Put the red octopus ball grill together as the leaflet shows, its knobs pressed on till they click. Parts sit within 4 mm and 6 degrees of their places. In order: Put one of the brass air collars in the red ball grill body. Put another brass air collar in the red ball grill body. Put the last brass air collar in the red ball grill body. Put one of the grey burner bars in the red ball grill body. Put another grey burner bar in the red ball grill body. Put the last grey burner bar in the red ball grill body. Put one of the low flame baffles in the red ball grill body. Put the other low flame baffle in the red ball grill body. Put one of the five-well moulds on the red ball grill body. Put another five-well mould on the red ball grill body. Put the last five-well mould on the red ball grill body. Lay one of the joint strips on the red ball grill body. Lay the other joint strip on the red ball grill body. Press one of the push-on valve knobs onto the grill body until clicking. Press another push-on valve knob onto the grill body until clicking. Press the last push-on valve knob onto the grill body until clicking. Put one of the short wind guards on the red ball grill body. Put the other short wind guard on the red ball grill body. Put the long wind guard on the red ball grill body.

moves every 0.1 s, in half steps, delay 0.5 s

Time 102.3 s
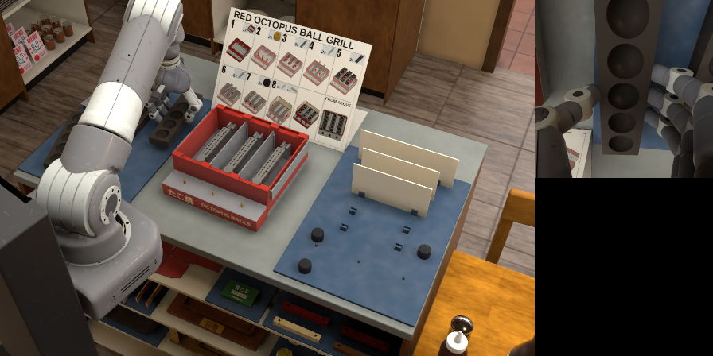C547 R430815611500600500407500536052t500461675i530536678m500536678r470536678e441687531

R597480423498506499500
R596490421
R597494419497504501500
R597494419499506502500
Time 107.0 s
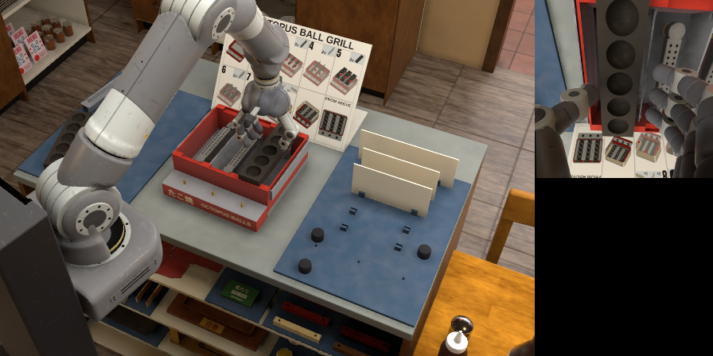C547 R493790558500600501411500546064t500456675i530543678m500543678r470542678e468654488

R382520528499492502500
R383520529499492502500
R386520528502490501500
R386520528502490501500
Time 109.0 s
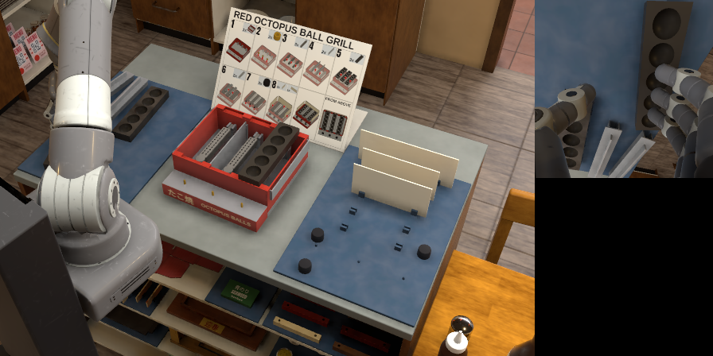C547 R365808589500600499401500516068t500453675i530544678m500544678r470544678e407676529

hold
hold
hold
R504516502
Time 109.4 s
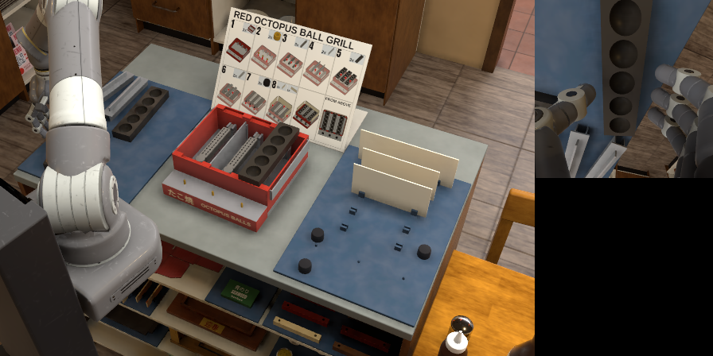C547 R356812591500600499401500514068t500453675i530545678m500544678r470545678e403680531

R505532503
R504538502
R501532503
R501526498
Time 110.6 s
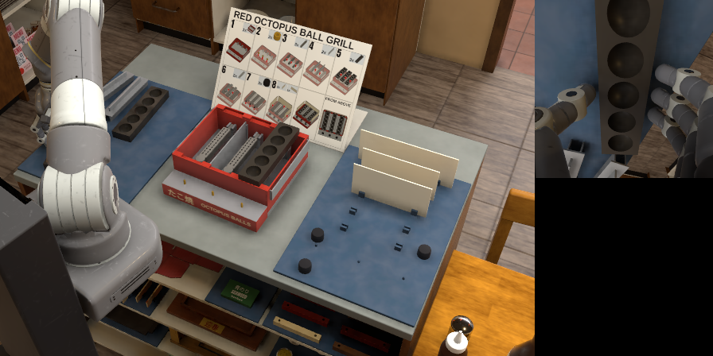C547 R356822592500600500401500514068t500453675i530545678m500544678r470545678e402687534

Rt500504500i500495500m500495500r500495500
Rt500504500i500495500m500495500
Rt500499500i500499500m500500501r500500501
Rt500511498i500495499m500495499r500495499
R501500498t500523495i500489498m500489498r500489498
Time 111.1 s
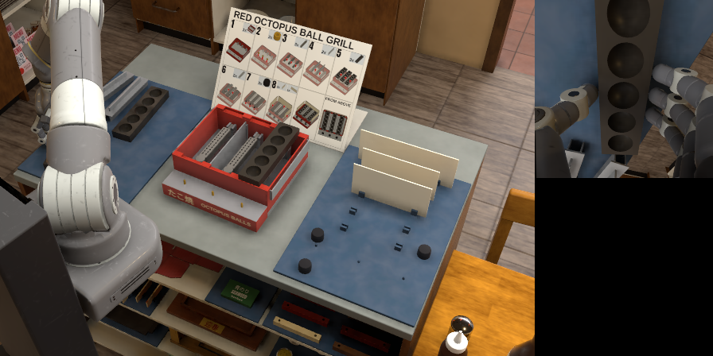C547 R356822592500600500401500514061t500457675i530541678m500541678r470541678e402687534

Rt500532490i500484496m500483496r500484496
Ri500484496
Rt500531490i500482496m500482496r500482496
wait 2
R503468499500502500500
R508438498
R524422497
R546420491501504498500
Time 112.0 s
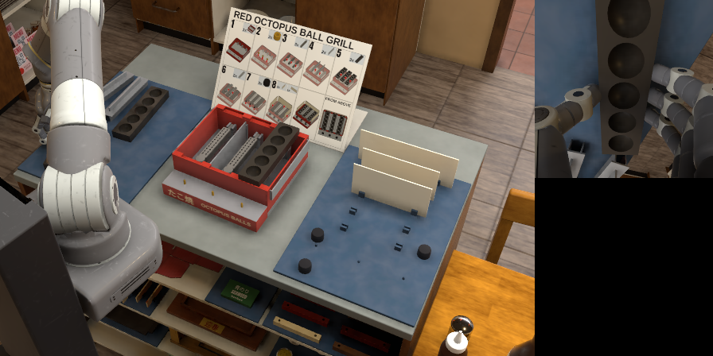C547 R357822592499600500401499514052t500462675i530537678m500537678r470537678e402686534

R574436486500506500500
R598454479500508500500
R614470476498510499500
R617478475498510499500e572466473
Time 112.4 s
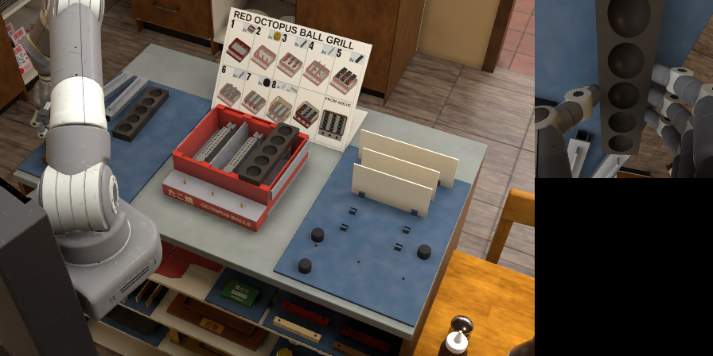C547 R358814591499600500401499515052t500462675i530537678m500537678r470537678e403682532

R617482475498510499500e570470472
R618482476500508500500e561470468
R617482475500508500500
R615482474498510499500
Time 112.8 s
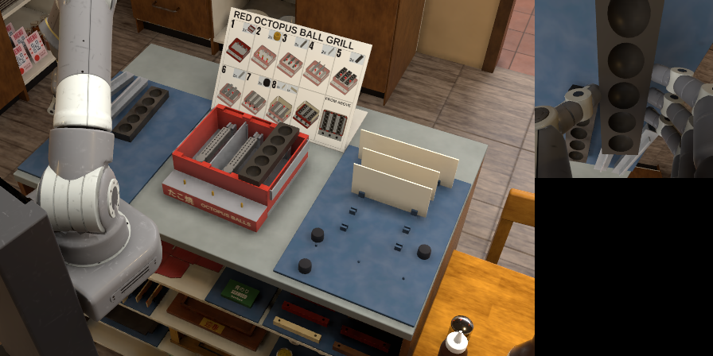C547 R379801587500600501402500521052t500462675i530537678m500537678r470537678e417666523

R615482474498510499500
R617482475500510500500
R617482475500510500500
R617482475498510499500
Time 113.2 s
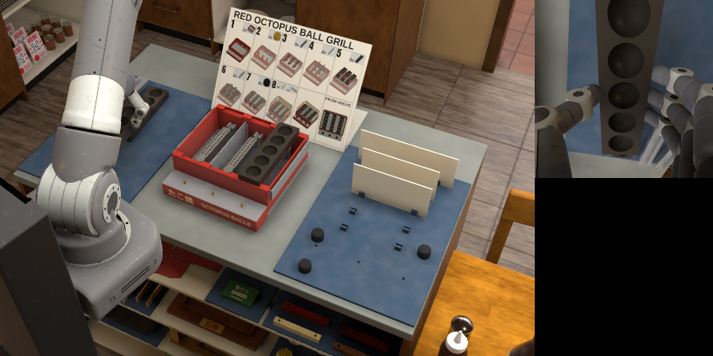C547 R402799583500600501404499527052t500462675i530537678m500537678r470537678e429661518

R615484474498510499500
R614484476500508500500
R617484475500508500500
R612486475498510499500
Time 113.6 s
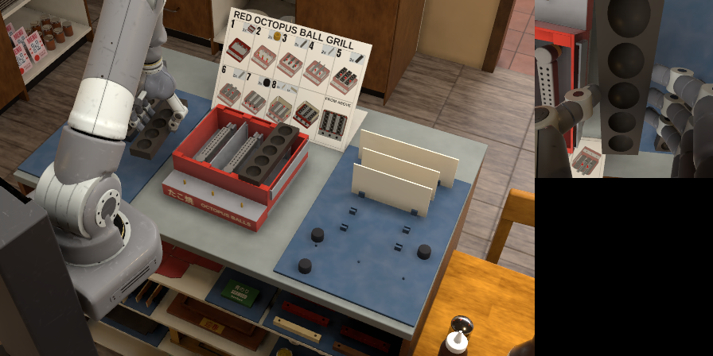C547 R431795577499600501406499535052t500462675i530537678m500537678r470537678e444655508

R597494478499508497500
R578502484501506498500
R555514487500504500500
R539520492500504500500
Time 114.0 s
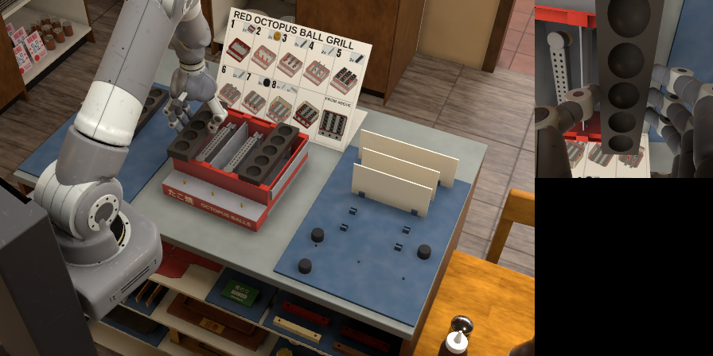C547 R454793572499600500408499540052t500462675i530537678m500537678r470537678e452654502

R520514497
hold
hold
hold
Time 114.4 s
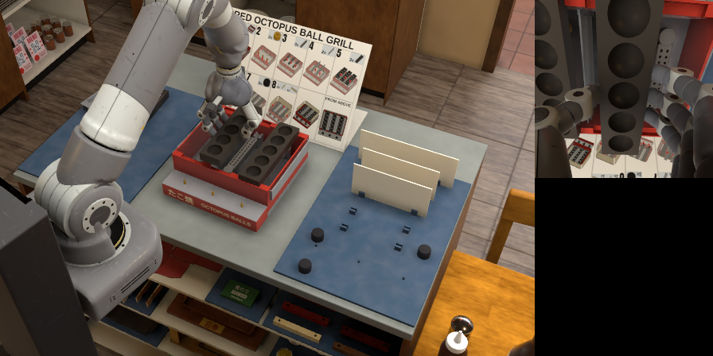C547 R474793568499600500411499545052t500462675i530537678m500537678r470537678e461655497

R501504498
R503510499
R502510501
R500508500
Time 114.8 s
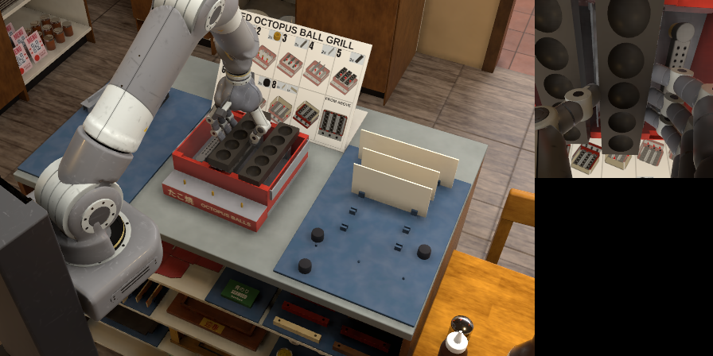C547 R478796567499600500412499547052t500462675i530537678m500537678r470537678e464658497

R501508498
R501506498
R500502500
hold
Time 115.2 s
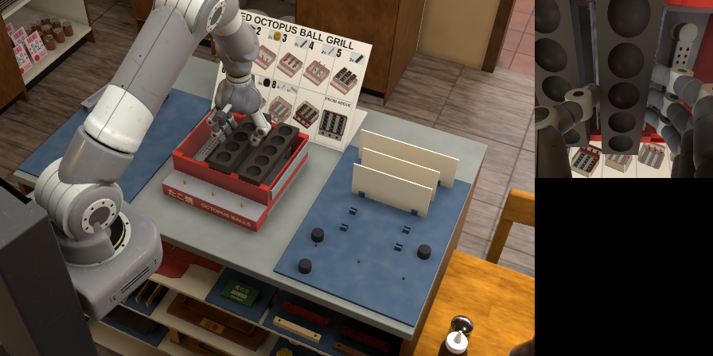C547 R478798567499600500412499547052t500462675i530537678m500537678r470537678e465659498

hold
hold
R500498500t500516496i500491498m500491498r500491498
Rt500499500i500499500m500499500r500499500
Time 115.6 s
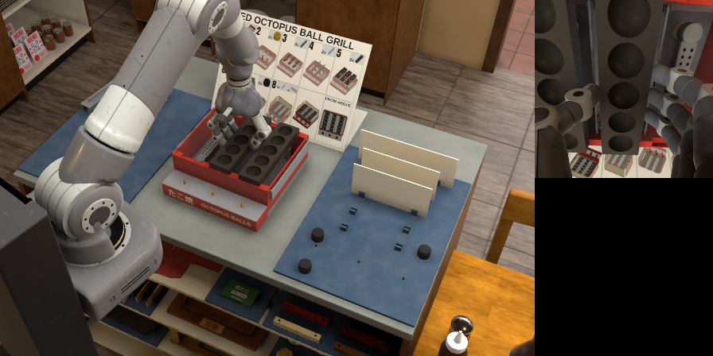C547 R478800567500600500411499546052t500462675i530537678m500537678r470537678e465660499

Rt500499500i500502500m500502500r500501500
Rt500498500i500503500m500503500r500503500
Rr500503500
Rt500499500
Rt500498500i500501500m500501500
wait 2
R497470501500504500500
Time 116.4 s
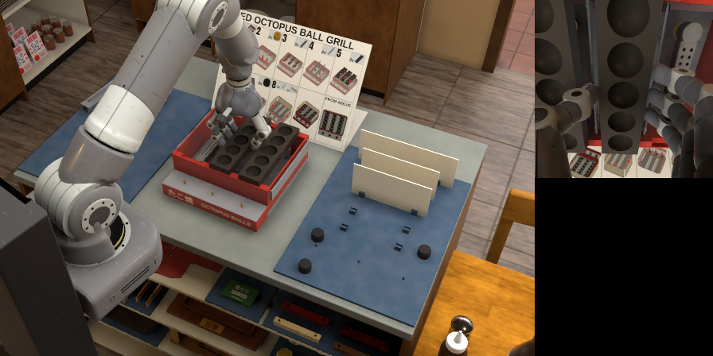C547 R478800567500600500412499547057t500459676i530539678m500539678r470539678e465660499

R490440506500510500500t500497500i500501500m500501500r500501500
R472436517500530500500t500498500m500502500
R456450530499548502500
R449474538497558501500i500501500m500501500r500501500
R448496540498562499500
R446510539500562500500
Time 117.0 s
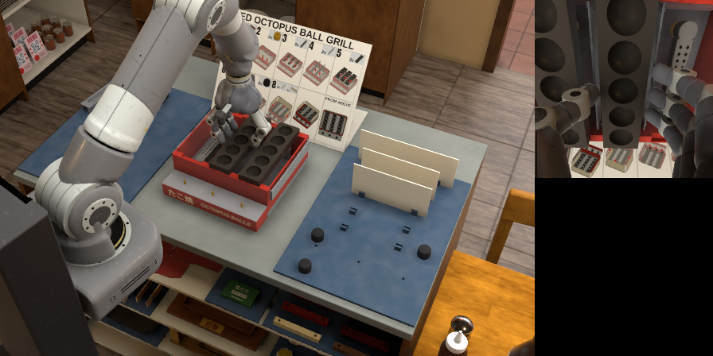C547 R478796568500600501413499549059t500458675i530540678m500540678r470540678e464659498

R446514539500562500500
R447516537500560500500
R447518537500560500500
R446518536500562500500
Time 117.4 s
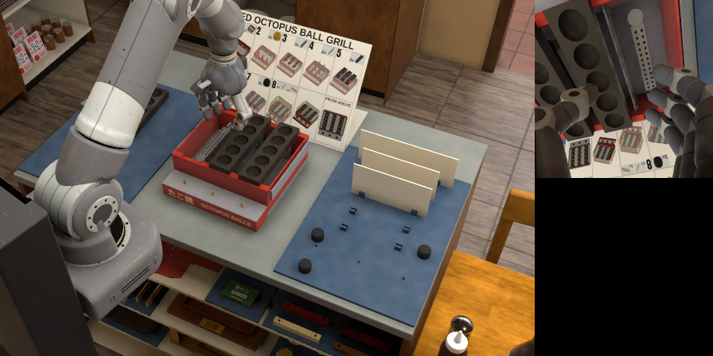C547 R468787574500600500437500578062t500457675i530541678m500541678r470541678e456654499

R446518539503562499500
R447518537502562501500
R447518537500562500500
R447518537500560500500
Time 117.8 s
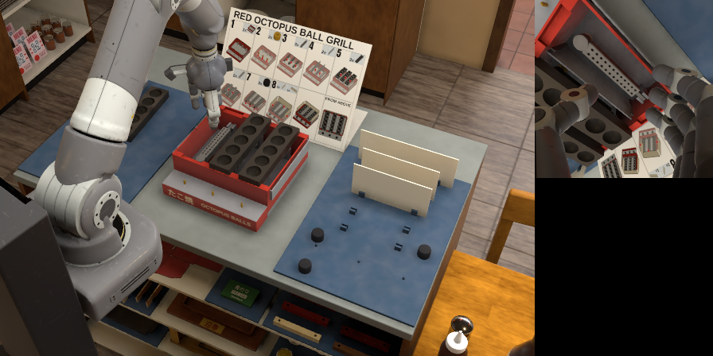C547 R455791584500600499487500599062t500456675i530541678m500541678r470541678e444657510

R446518539500560500500
R447518537501562498500
R447518537503562499500
R445518538502562501500
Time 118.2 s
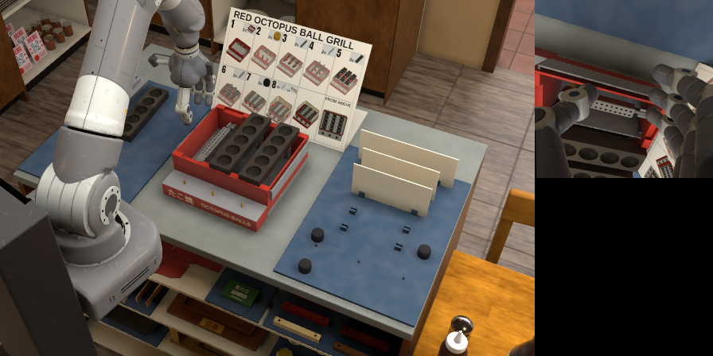C547 R444795591499600500529500596062t500456675i530541678m500541678r470541678e437661516

R446518539500560500500
R446516539500560500500
R447518537503562499500
R447518537503562499500
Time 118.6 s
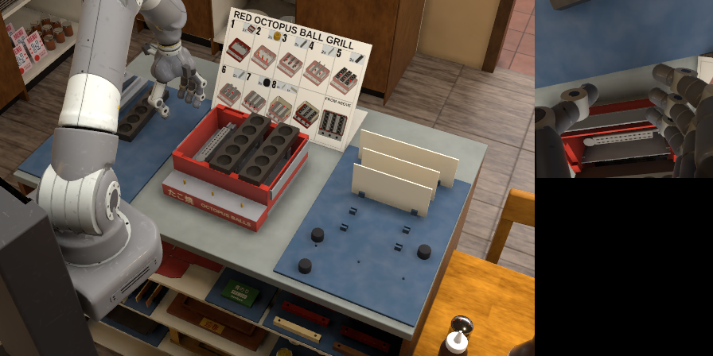C547 R431799601500600500575500566062t500456675i530541678m500541678r470541678e423668524

R447518537500562500500
R447522537500560500500
R448526535501558498500
R458526530503548499500
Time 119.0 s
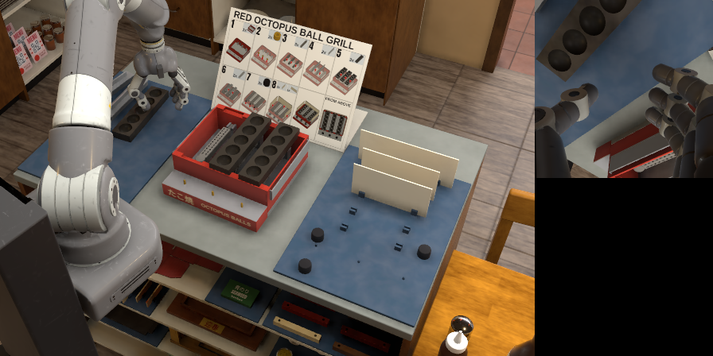C547 R420803609500600499595501530062t500456675i530541678m500541678r470541678e415674529

R472524521502534501500
R487516511502518501500
hold
hold
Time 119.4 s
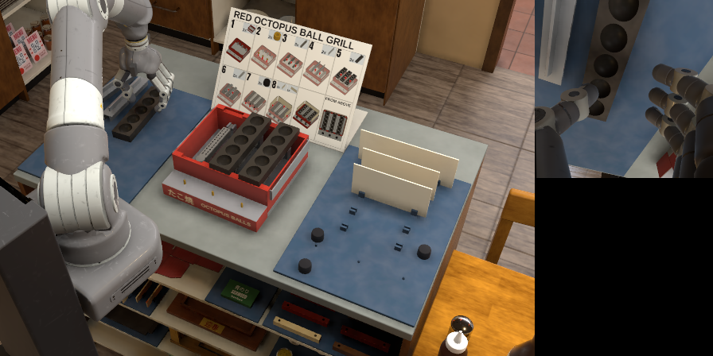C547 R407808618500600499597500477062t500456675i530541678m500541678r470541678e401688534

hold
hold
hold
R503514499498500499500
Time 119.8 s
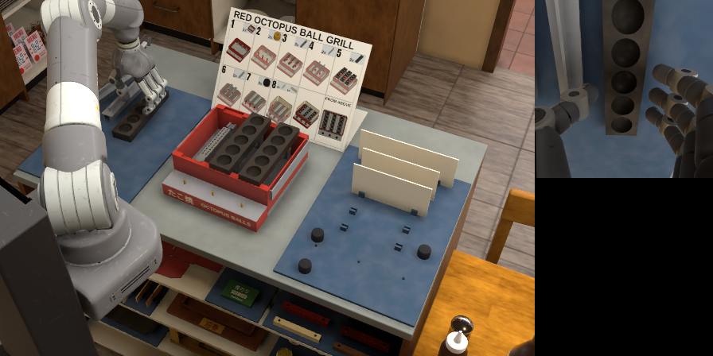C547 R403812621500600500592500461062t500456675i530541678m500541678r470541678e399693536

R503530499
R503538499
R502532501
R500524500
R500518500
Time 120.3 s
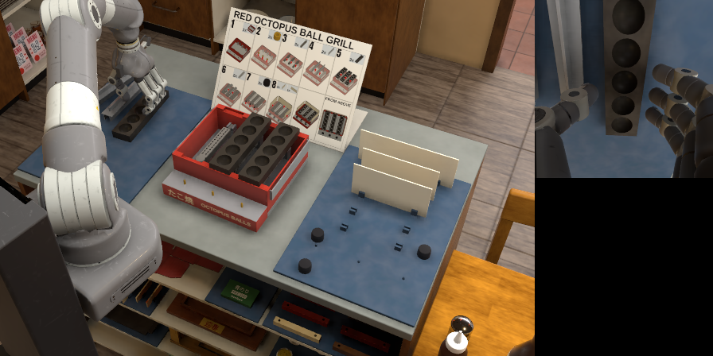C547 R403812621500600500592500461062t500456675i530541678m500541678r470541678e399694536

R500510500
hold
hold
Rt500504500i500496500m500496500r500496500
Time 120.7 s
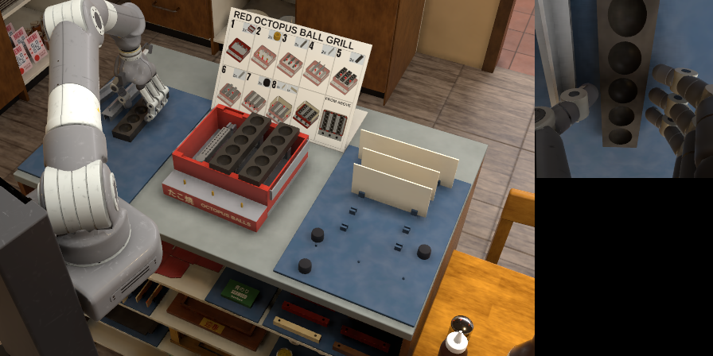C547 R403819621500600499592499461062t500456675i530541678m500541678r470541678e399698537

Ri500495500m500495500r500495500
Rt500505500i500495500m500495500r500495500
Rt500500501i500495500m500495500r500495500
Rt500505499i500498499m500497499r500498499
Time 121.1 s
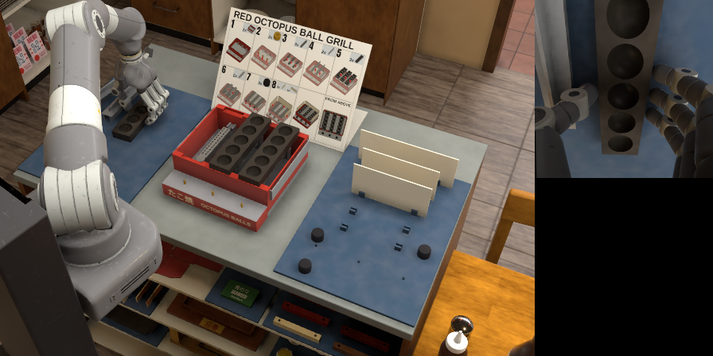C547 R403822621500600500592499461062t500456675i530541678m500541678r470541678e399700538

Rt500517496i500492498m500492498r500492498
Rt500529492i500487497m500487497r500487497
Rt500531490i500484496m500484496r500484496
Rt500531490i500483496m500483496r500483496
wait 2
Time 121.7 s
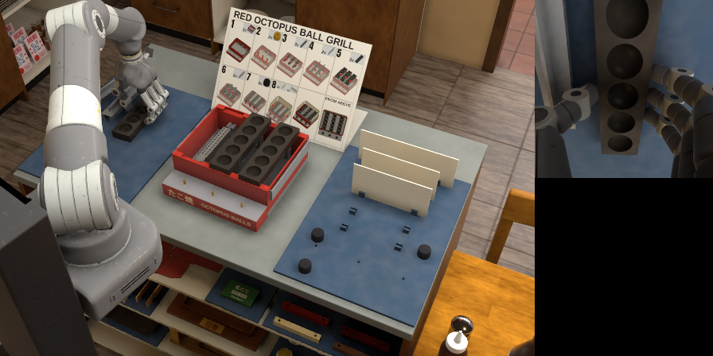C547 R403822621500600500592500461055t500459676i530537678m500537678r470537678e399700538

hold
hold
R503496499
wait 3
R501468498
R502436496500498500500
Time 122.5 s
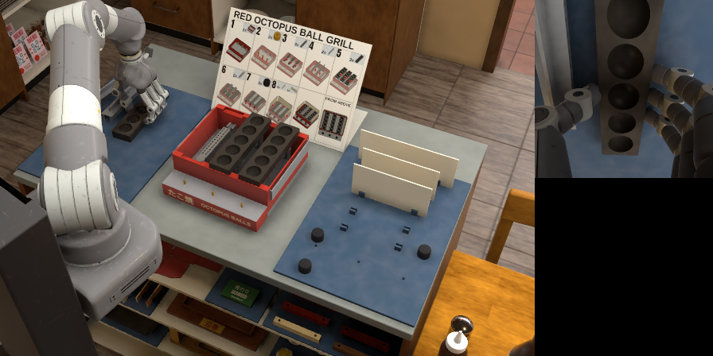C547 R403822621500600500592499461052t500461675i530536678m500536678r470536678e399700538

R505416496500492500500
R509410491500484500500
R519414486500470500500
R529422477499456502500
R534444471499446502500
